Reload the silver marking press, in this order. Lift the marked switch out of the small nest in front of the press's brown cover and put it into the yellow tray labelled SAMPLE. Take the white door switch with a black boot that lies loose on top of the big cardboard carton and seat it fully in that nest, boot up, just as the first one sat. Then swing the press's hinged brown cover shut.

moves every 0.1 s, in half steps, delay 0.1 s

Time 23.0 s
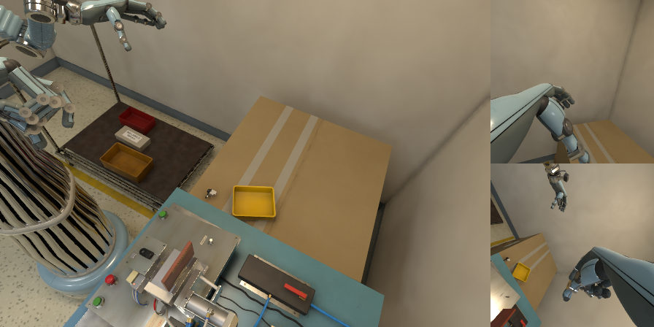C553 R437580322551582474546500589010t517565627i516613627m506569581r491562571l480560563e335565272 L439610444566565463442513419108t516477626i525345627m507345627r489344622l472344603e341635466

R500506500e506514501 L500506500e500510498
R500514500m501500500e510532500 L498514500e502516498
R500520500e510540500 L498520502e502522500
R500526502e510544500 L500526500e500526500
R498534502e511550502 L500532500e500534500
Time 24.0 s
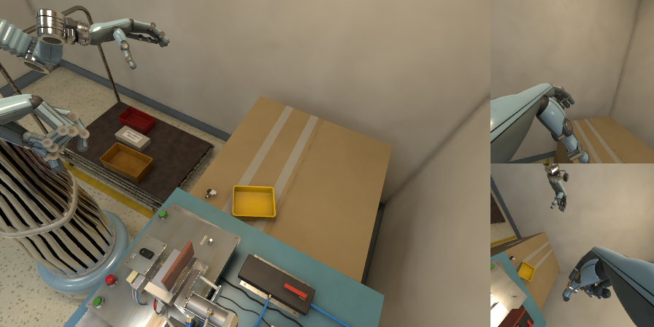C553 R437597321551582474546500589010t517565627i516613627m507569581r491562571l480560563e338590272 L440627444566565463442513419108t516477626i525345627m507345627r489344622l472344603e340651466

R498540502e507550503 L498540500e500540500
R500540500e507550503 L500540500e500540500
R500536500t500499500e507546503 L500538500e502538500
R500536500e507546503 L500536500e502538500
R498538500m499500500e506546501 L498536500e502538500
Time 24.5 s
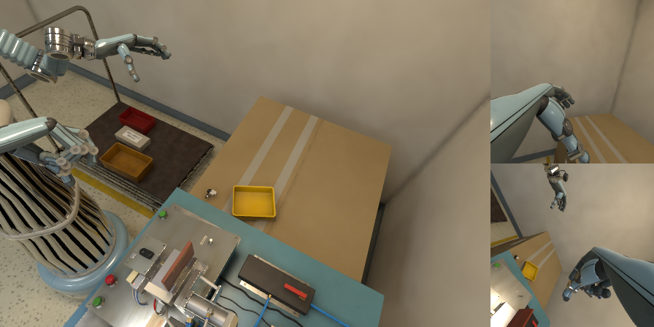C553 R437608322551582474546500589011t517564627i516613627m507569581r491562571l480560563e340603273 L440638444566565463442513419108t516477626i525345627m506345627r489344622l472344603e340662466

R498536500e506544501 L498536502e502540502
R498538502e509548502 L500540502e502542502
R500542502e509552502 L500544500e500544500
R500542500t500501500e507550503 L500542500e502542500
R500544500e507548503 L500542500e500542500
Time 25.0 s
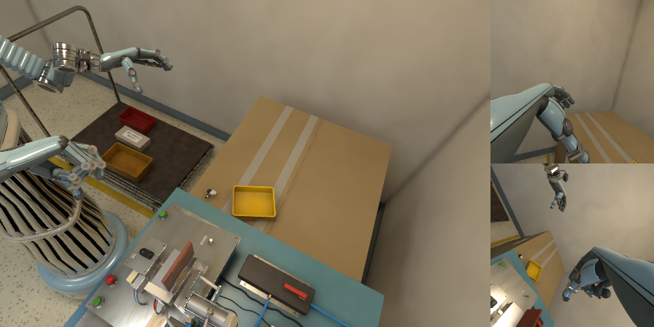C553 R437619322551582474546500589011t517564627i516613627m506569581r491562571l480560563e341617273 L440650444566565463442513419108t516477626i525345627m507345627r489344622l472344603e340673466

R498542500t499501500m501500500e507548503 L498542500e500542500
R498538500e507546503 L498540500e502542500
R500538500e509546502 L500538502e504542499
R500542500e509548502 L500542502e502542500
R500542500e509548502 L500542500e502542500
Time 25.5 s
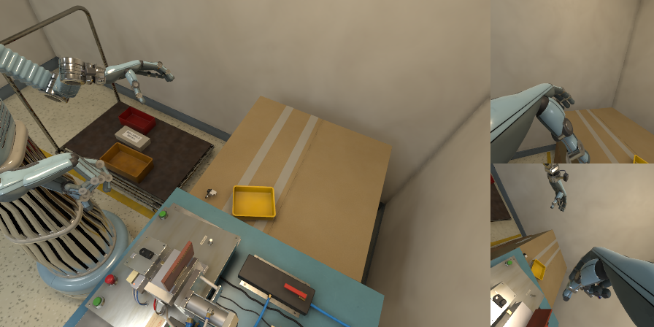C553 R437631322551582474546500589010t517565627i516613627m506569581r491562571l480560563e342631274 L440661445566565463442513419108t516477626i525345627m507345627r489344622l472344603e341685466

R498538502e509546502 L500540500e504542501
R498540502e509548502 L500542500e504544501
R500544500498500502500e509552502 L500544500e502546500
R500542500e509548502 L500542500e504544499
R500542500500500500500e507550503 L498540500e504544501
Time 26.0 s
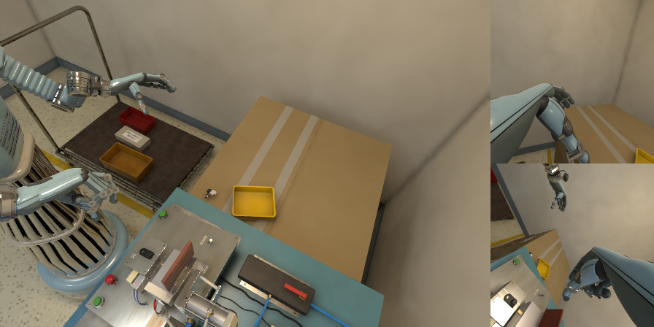C553 R437643322550582473546501589010t517565627i516613627m506569581r491562571l480560563e344644275 L440674444566565463442513419108t516477626i525345627m507345627r489344622l472344603e341697466

R500544502e505556503 L498544500e502546500
R500544502e507554503 L500546500e502546500
R500542500e507550503 L500544500e504544499
R498540500e507550503 L500540502e506542501
R498540500e507550505 L500540502e504544501
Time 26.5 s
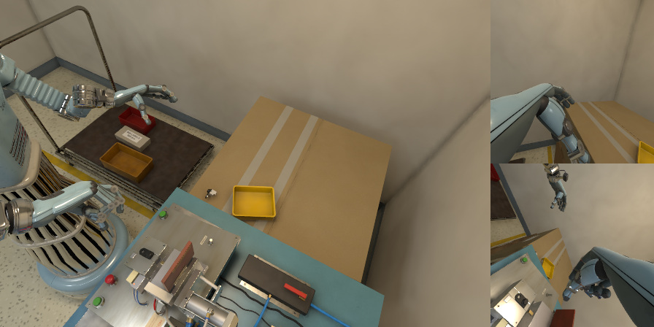C553 R437654322550582473546500589010t517565627i516613627m506569581r491562571l480560563e346659276 L440685444566565463442513419108t516477626i525345627m506345627r489344622l472344603e342710466

R500542500e507550505 L498542500e504544499
R500542500e507550505 L498540500e506544499
R498540500e509550504 L500540500e506544499
R498538502e509550504 L500540500e506544501
R500540502e509552504 L500542500e506544501
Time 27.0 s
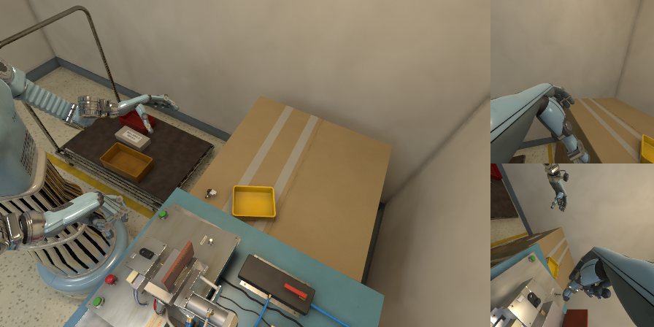C553 R437665322550582473546500589010t517565627i516613627m506569581r491562571l480560563e348673277 L440696444566565463442513419108t516477626i525345627m507345627r489344622l472344603e343722466

R500540500e509552504 L500540500e506544501
R500534500e511548504 L498534500e510542500
R498528500e513542504 L498526500e514540499
R498522500e511534504 L500520502e512530500
R498514500e507524503 L500514500e504518499
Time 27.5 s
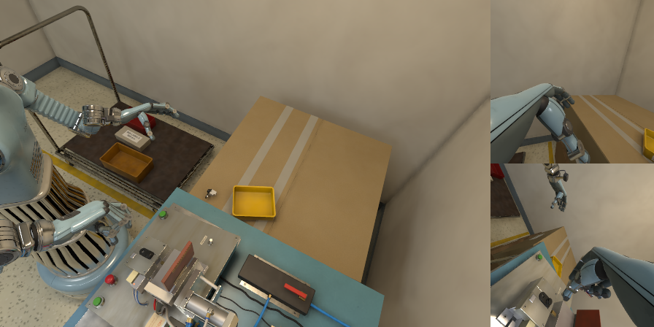C553 R437674322550582473546500589010t517565627i516613627m506569581r491562571l480560563e351686278 L440705445566565463442513419108t516477626i525345627m506345627r489344622l472344603e346733466

R498506500e505514503 Le500508500
Rt500499500
R500502500
hold
hold
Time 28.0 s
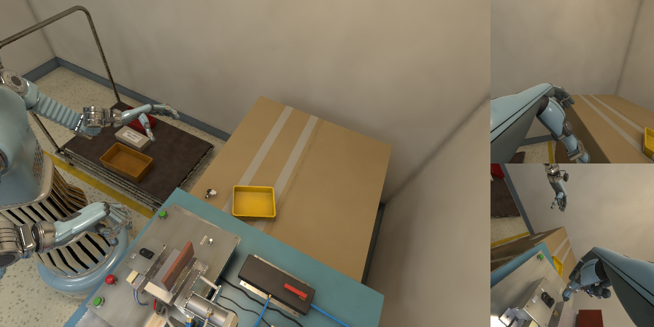C553 R437675322550582473546500589011t517564627i516613627m506569581r491562571l480560563e351687279 L440705444566565463442513419108t516477626i525345627m507345627r489344622l472344603e346734466

R506508499
R513516495
R526530489
R538542484
R544550483
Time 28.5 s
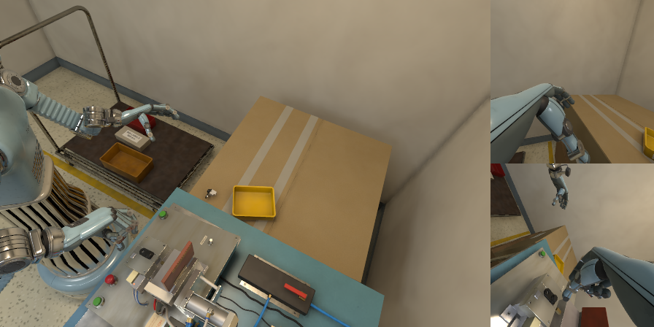C553 R442681319550582473546500589011t517564627i516613627m506569581r491562571l480560563e352689279 L440705444566565463442513419108t516477626i525345627m507345627r489344622l472344603e346734466

R542550484500500498500
R530542488
R519532492
R511524494t499501500
R507518496
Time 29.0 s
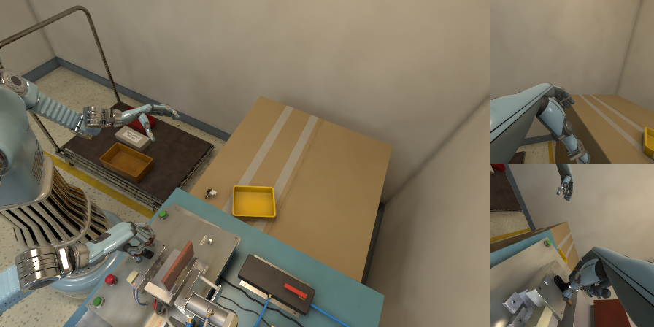C553 R450692316551582473546500589011t517564627i516613627m506569581r491562571l480560563e353693281 L440706444566565463442513419108t516477626i525345627m507345627r489344622l472344603e346734466

R502510500
hold
hold
Rt500499500
R500500500t500504500i500495500
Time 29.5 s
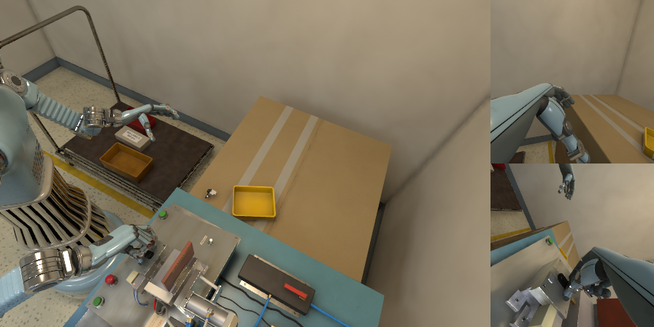C553 R450693316551582473546500589010t517565627i516613627m506569581r491562571l480560563e353694281 L440706444566565463442513419108t516477626i525345627m507345627r489344622l472344603e346734466

hold
Ri500495500
Rt499505500i500495500
Rt499505499i500495500
Ri500495500
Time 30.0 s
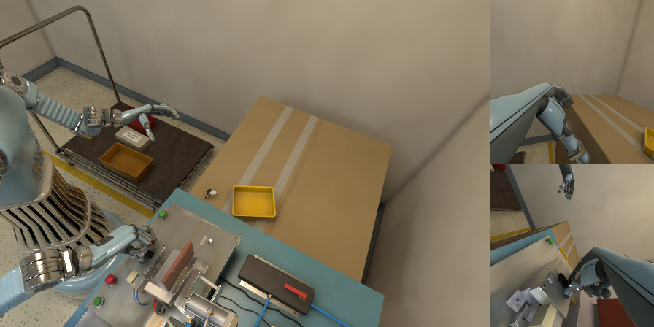C553 R451693316551582473546500589000t517571627i516607627m507569581r491562571l480560563e353694281 L440706444566565463442513419108t516477626i525345627m507345627r489344622l472344603e346734466

Ri500495500
Ri501495500
Ri501495500
Rt500500501i501495500m499500501
Rt500499500i500497499
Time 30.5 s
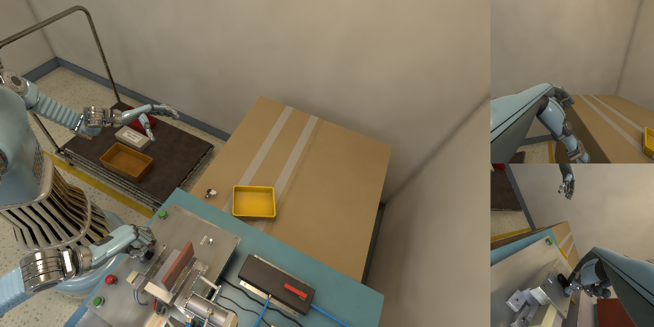C553 R451693316551582473546500589000t517572627i517603628m506569581r491562571l480560563e353694281 L440706444566565463442513419108t516477626i525345627m507345627r489344622l472344603e346734466

Rt500503499i501494498m500499497r499500497l500500497
Rt499504499i501493498m501499496r500499496l501500496
Ri501489498m501499496
Rt499508497i501489498m501499496r500500496l501500496
Rt499509496i501489498m501499496r500500496
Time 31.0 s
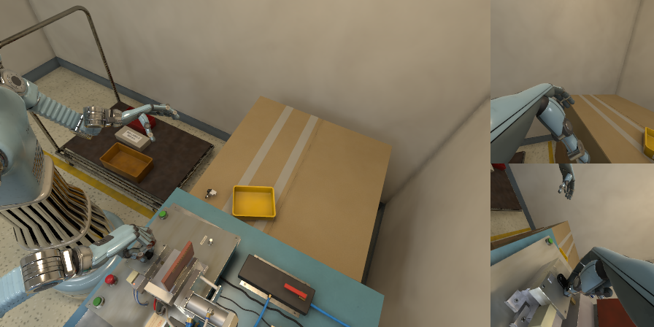C553 R451693316551582473546500589000t517572627i517601627m507569578r491561567l480560558e353694281 L440706445566565463442513419108t516477626i525345627m507345627r489344622l472344603e346734466

Rt500511495i502488497m500499496l501500497
Rm500499496r499500496l500500497
R498498500t500511496i502486497m500499496r499500496l500500497
R496488501t500507497i501489497m500499496r499500496l500500497
R493476504t500508497i502488497m500500496r500501497l500501497
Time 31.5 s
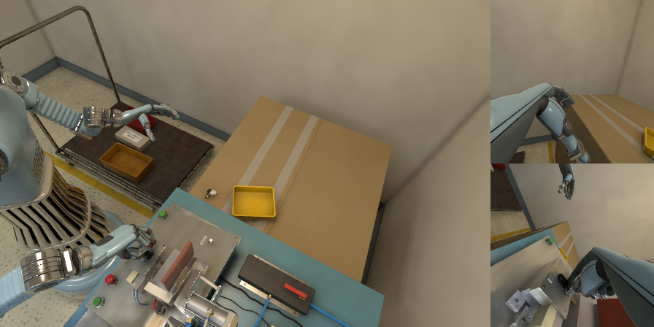C553 R451693316551582473546500589000t517574626i517601627m507568573r491561561l479561554e353694281 L440706444566565463442513419108t516477626i525345627m507345627r489344622l472344603e346734466

R489464506t500509497i502487497m500500496
R487456507t501507498i502491498m500500496r500502498l500501498
R487446517502504500500t500506498i501492498m500500496
R490442531506508501500t501506498i501494499m500500496r499502499
R516466542512516500500r499502499
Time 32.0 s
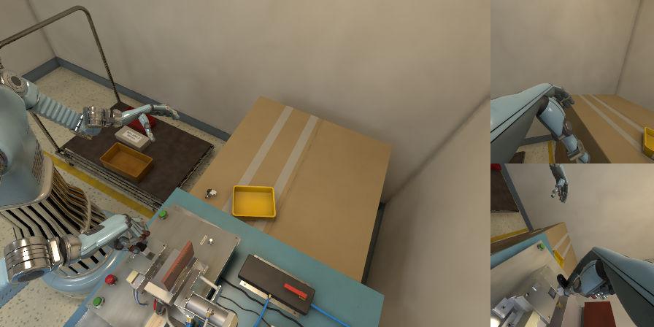C553 R447680320550583473549498587000t516572626i517600627m507569567r491563558l478562551e355688280 L440706444566565463442513420108t516477626i525345627m507345627r489344622l472344603e346734466

R549496549518524500500
R565512552520528500500t500507498i501492498 L500500500
R567516552520530498500t501508497i502491497
R567516552522530498500t501509497i502489497
R568518554522528498500t501510496i502488497
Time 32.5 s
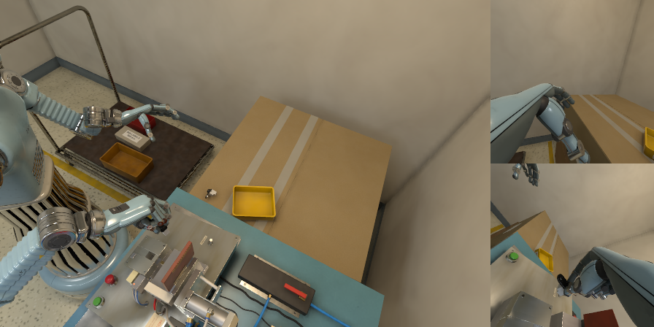C553 R463682334543587477570485570000t517573626i517600627m507569566r490564558l478562551e365682281 L439706444566565463442513419108t516477626i525345627m507345627r489344622l472344603e346734466

R568520554522528498500t501511496i502487497
R567522552522528498500
R567526552520528498500i503486496
R569530551520530498500
R569532551522530498500
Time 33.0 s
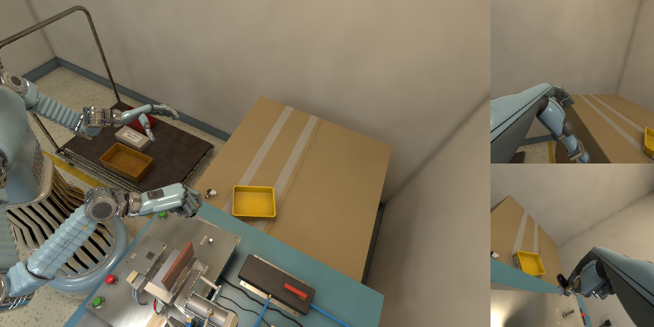C553 R484689349536592484587473541000t517573626i518600628m507569566r490564558l478562551e382685291 L440706444566566463442513419108t516477626i525345627m507345627r489344622l472344603e346734466

R568534554522528498500
R568540554520528498500
R568544554520530498500
R568546554520530498500
R566548556520530498500
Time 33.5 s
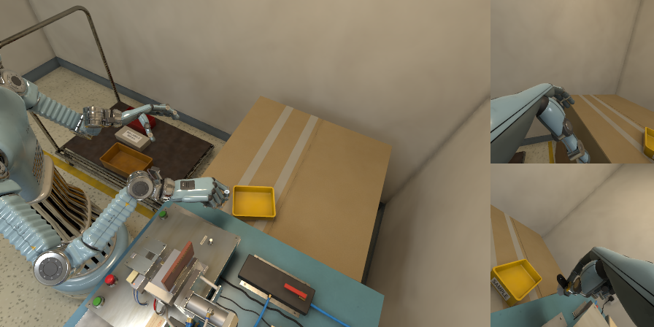C553 R500699362534594492594467512000t517573626i518600628m507569566r490564558l478562551e398700314 L440706444566566463442513419108t516477626i525345627m507345627r489344622l472344603e346734466

R566552554520530498500
R566554554520528498500
R566556554520528498500
R566556554518530498500
R562552553516528499500 L498500502
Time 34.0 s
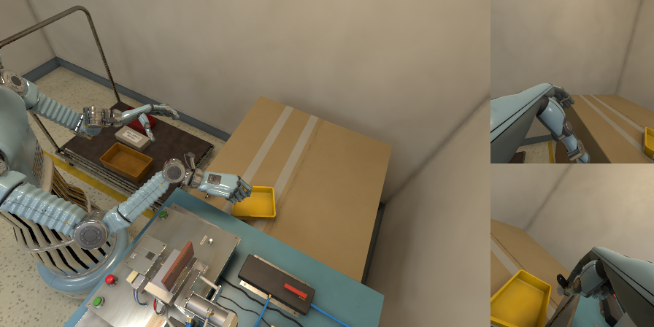C553 R519714377533595501593468480000t517573626i518600628m507569566r490564558l478562551e408705342 L440706444566566463442513419108t516477626i525345627m507345627r489344622l472344603e346734466

R554546548516524499500
R538534535512516498500
R521522522508510498500
R508512511
Rt502510496i501488496
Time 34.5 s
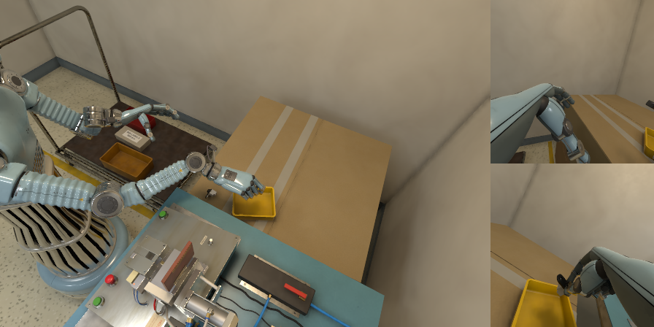C553 R528721385533594506589471464000t517573626i518600628m507569566r490564558l478562551e412699360 L439706445566565463442513419108t516477626i525345627m507345627r489344622l472344603e346734466

Rt501507498i500492498r500501499
Rt501505498i500494498
Ri501494499
Rt501506498
R502506500r499500500
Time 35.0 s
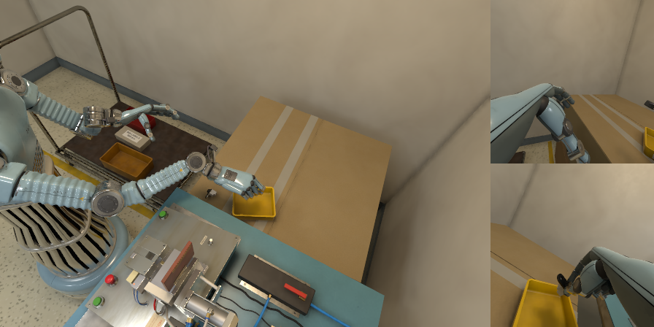C553 R528721385534594506589471464000t518572626i517601628m507569566r490565557l478562551e412699360 L440706445566565463442513420108t516477626i525345627m507345627r489344622l472344603e346734466

R502518500
R506536499
R510556498500502500500
R510562498
R508558498498500498500t500507498i501492498
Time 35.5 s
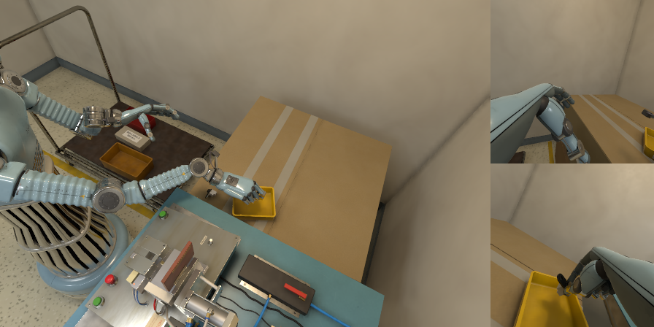C553 R530733384533594506588471464000t518573626i517601628m507569566r490564557l478562551e412699364 L440706445566565463442513419108t516477626i525345627m507345627r489344622l472344603e346734466

R505546497t500508497i501491497
R502530500t501509497i502489497
R498514502t501510496i502488496
Rt500506498i501492498
Rt500505498i501494498
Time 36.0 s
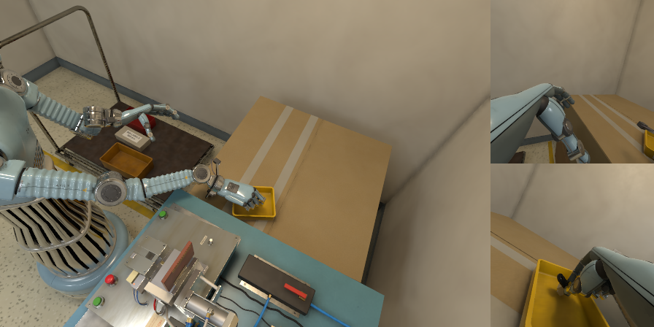C553 R531740384534594505588470464000t518573626i517601627m507569566r490564557l478562551e412697367 L439706445566565463442513419108t516477626i525345627m507345627r489344622l472344603e346734466

R500500498
Rt500505499i501494499
Rt500503499i500497499
Rt501500500i500500501
Rt500498500i500502500
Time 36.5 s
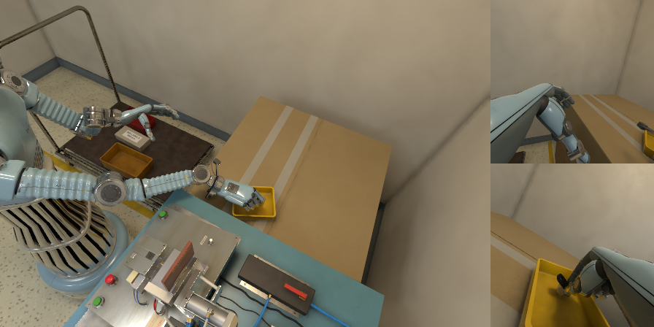C553 R531741384534594505588470464000t517572626i517601628m507569566r490564557l478562551e412697367 L439706445566565463442513419108t516477626i525345627m507345627r489344622l472344603e346734466

Rt500496502i500504500
Rt499495500i499509499m500499504r500498503l501499503
Rt499495499m500500508r500499505l501499504
Rt499499499r500499510l501499508
Rt499500500i500501500m500501508
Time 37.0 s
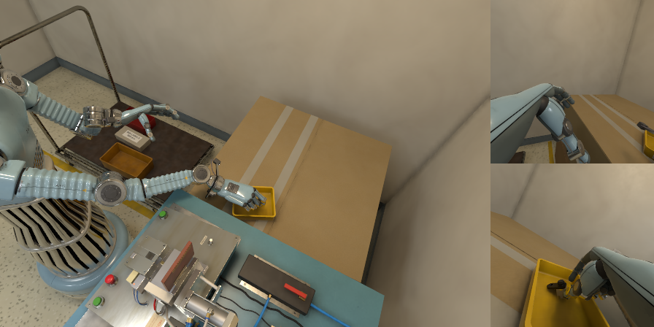C553 R531741384534594505588470464007t517566626i516611627m507568573r490563562l478561555e412697367 L439706445566565463442513419108t516477626i525345627m507345627r489344622l472344603e346734466

Rt499500500m500501507r501500504
Rt499498499m500501507r500500503l501500502
Rt500506497m500500502r500500503l501501502
Rt499505499m500499501
Rm500499501r500500503l501500502
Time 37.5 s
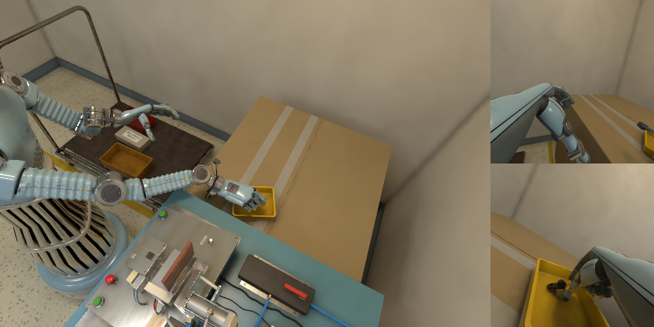C553 R531741384534594505588470464008t517567627i516611627m507571579r490563570l479561561e412697367 L439706445566565463442513419108t516477626i525345627m507345627r489344622l472344603e346734466

Rm500498503
hold
Rm501499501
Rt499500500m501499501
R500492500t499497500i500503500
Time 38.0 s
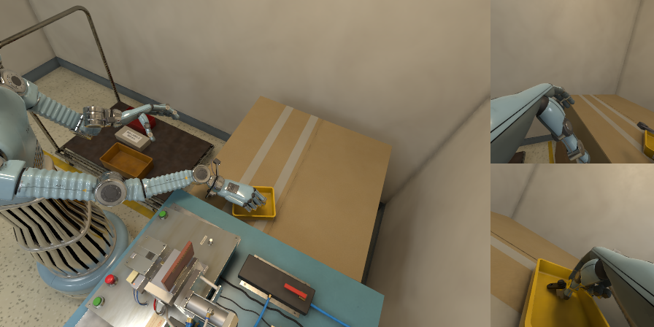C553 R531741384534594505588470464006t517567627i516611627m507569581r491563571l479561562e412697367 L439706445566565463442513419108t516477626i525345627m507345627r489344622l472344603e346734466

R498480500
R496460501i500503500m500500501
R496442501t499499500
R489432504498496500500
R477432507492490502500
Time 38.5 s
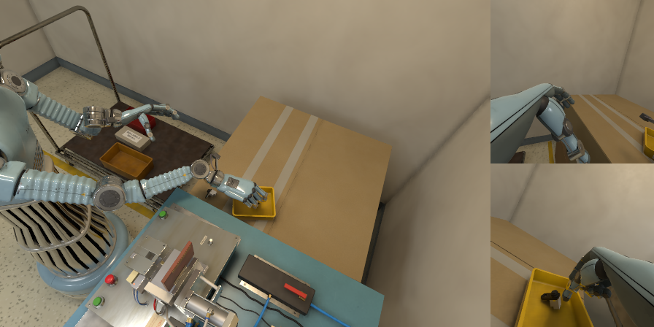C553 R530729385534594505589470465011t517564627i516614627m507569581r491563571l479561562e411699362 L440706445566565463442513419108t516477626i525345627m507345627r489344622l472344603e346734466

R467452511484484503500e493516454
R459480518478478504500
R456502523477474507500m500500501
R454510524475474507500
R453512522475474505500
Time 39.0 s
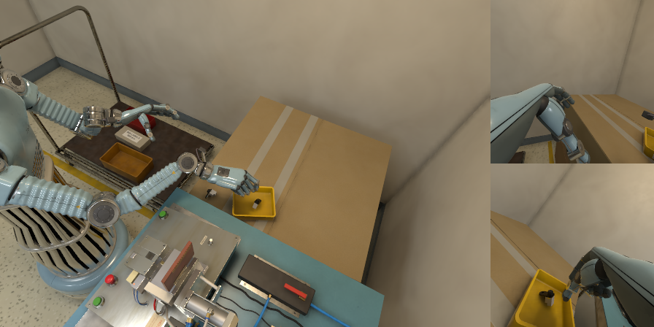C553 R519723389530595493594469489011t517564627i516614627m507569581r491563571l479561562e408705351 L440706445566565463442513420108t516477626i525345627m507345627r489344622l472344603e346734466

R453514522477474507500
R455514521477474507500
R453514522477474507500
R453514522475474507500
R453514522475474505500
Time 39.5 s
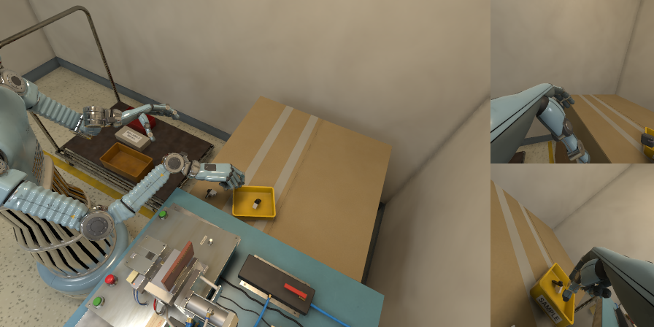C553 R506727394529593478595475519011t517564627i516614627m507569581r491563571l479561562e405709342 L439706445566565463442513419108t516477626i525345627m507345627r489344622l472344603e346734466

R453514522476476505500
R453516522477476507500
R453514522477474507500t500499500
R453514522477474507500
R453514522475476507500
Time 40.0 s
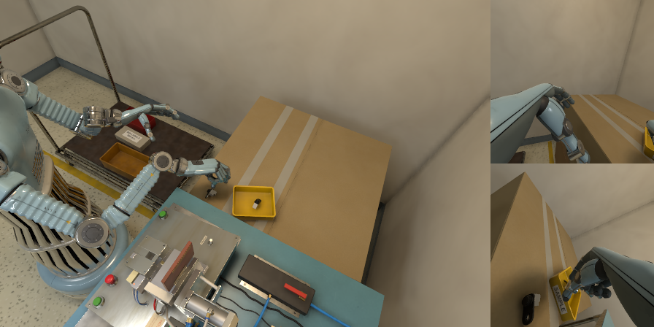C553 R493730399532588465588486546012t518563627i516614627m507569581r491563571l479561562e403709336 L439706445566565463442513419108t516477626i525345627m507345627r489344622l472344603e346734466

R453514522475476507500
R457512519479476506500
R460510516481478506500
R468508514485484505500
R480506510490490502500
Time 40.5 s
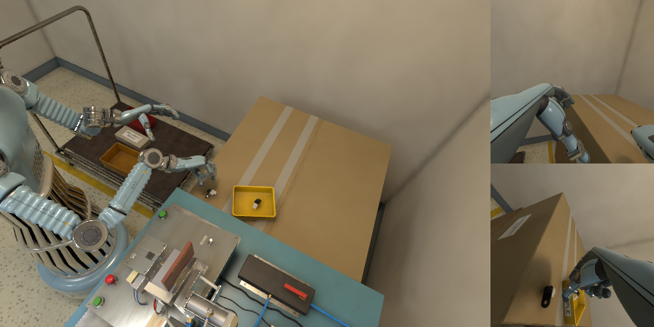C553 R482733404537581455577501564012t518563627i516614627m507569581r491563571l479561562e404707333 L439706445566565463442513419108t516477626i525345627m506345627r489344622l472344603e346734466

R489502504494494501500
hold
hold
R500502500
R504510499
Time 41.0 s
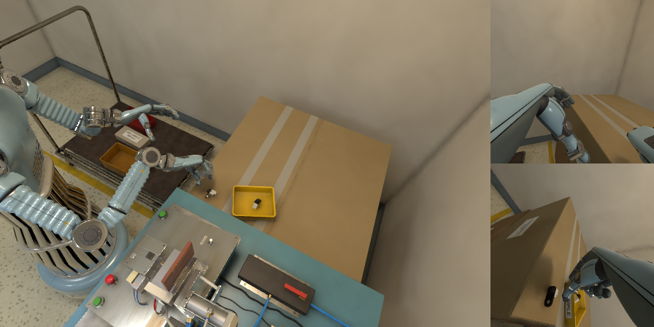C553 R481734404537580454575503566012t518563627i516614627m507569581r491563571l479561562e404707333 L439706445566565463442513419108t516477626i525345627m506345627r489344622l472344603e346734466

R507522496
R509534494t498501500e498506498
R511542492500502500500
R513540491
R511534492t499500500
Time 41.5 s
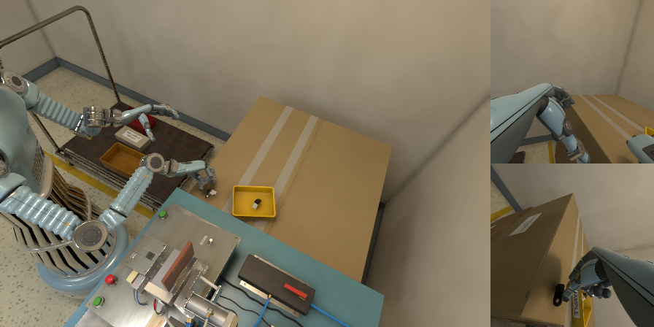C553 R484743402537580453576504565011t517564627i516614627m507569581r491563571l479561562e402710333 L440706445566565463442513419108t516477626i525345627m506345627r489344622l472344603e346734466

R507526493
R503518495
R502510498
hold
hold
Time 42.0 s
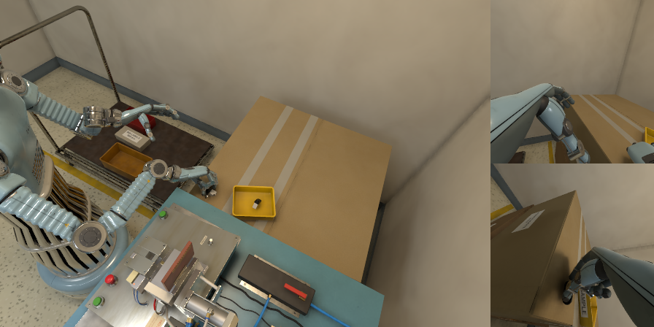C553 R485748401537580453576504565011t517564627i516614627m507569581r491563571l479561562e401711333 L439706445566565463442513419108t516477626i525345627m507345627r489344622l472344603e346734466

Rt500500499
hold
hold
R500498498t499505501i500495500
Rt499505501
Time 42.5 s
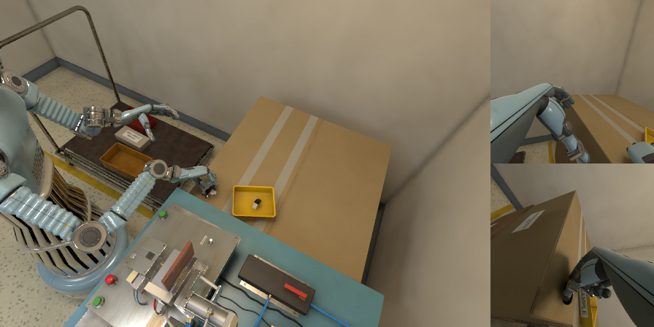C553 R485747401537580453576504565010t517565627i516613627m507569581r491563571l479561562e401711333 L439706445566565463442513419108t516477626i525345627m506345627r489344622l472344603e346734466

Rt499504502i500495500
Rt499505499i500495500
Rt499504498i500495500m500501500
Ri500495500
Ri501495500
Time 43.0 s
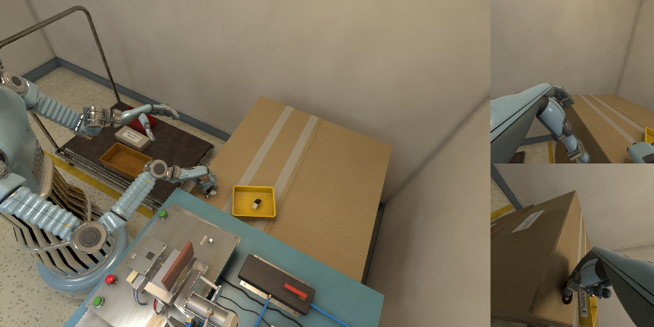C553 R485747401537580453576504565000t518572627i516607628m507569581r491563571l479561562e401711333 L439706445566565463442513419108t516477626i525345627m507345627r489344622l472344603e346734466

Rt499501501i500498500
R498498500t499502500i501494499m500499498r500500498l501500498
Rm501499496r500500496l501500496
Rt498501500m501499496
Rt498504498i501492499m501499496r500500496l501500496
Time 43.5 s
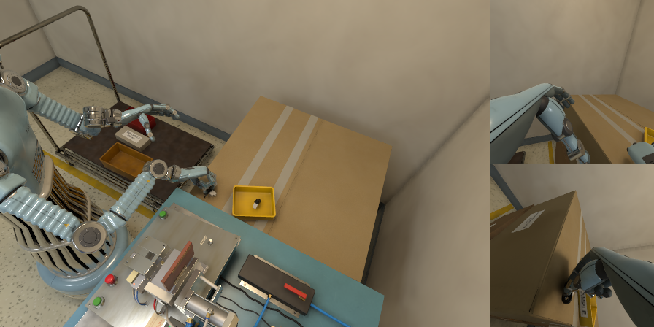C553 R485747401537580453576504565000t518573627i517604627m507567580r491562568l479561559e401711333 L439706445566565463442513419108t516477626i525345627m507345627r489344622l472344603e346734466

Ri501493499m501499496r500500496l501500497
Rt498505497i501493499l501500497
Ri501493499m501499496r499500496l500500497
Rt498505498i501492498m501499496r499500496l500500497
Rm501499496l500500497
